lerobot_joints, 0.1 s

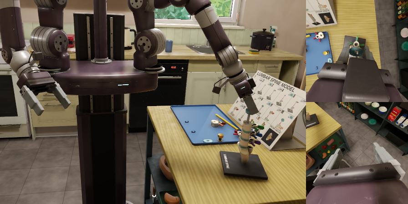R joints 41 -8 51 137 97 52 -10, 298 -164 303, 58 53 -62, 74 -65 13, 94. L joints 51 -15 81 78 -68 11 84, 293 540 260, 19 51 -84, 94 -35 0, 43. Torso joints 841. Base. Camera 1101 -48 627, -90 23 -36, 22 97 4
{"right_j1.pos": 40.7, "right_j2.pos": -8.2, "right_j3.pos": 51.4, "right_j4.pos": 137.1, "right_j5.pos": 97.0, "right_j6.pos": 51.7, "right_j7.pos": -10.1, "right_grip.pos": 100, "left_j1.pos": 51.2, "left_j2.pos": -14.6, "left_j3.pos": 81.1, "left_j4.pos": 78.0, "left_j5.pos": -68.2, "left_j6.pos": 10.7, "left_j7.pos": 83.6, "left_grip.pos": 46, "t1.pos": 840.6, "forward.pos": 0.0, "left.pos": 0.0, "turn_left.pos": 0.0}

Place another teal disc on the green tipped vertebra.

{"right_j1.pos": 40.6, "right_j2.pos": -8.6, "right_j3.pos": 50.4, "right_j4.pos": 137.8, "right_j5.pos": 96.5, "right_j6.pos": 51.6, "right_j7.pos": -9.3, "right_grip.pos": 100, "left_j1.pos": 51.3, "left_j2.pos": -13.0, "left_j3.pos": 85.6, "left_j4.pos": 73.8, "left_j5.pos": -78.3, "left_j6.pos": 10.0, "left_j7.pos": 93.8, "left_grip.pos": 35, "t1.pos": 837.1, "forward.pos": -0.2, "left.pos": -0.1, "turn_left.pos": 0.0}
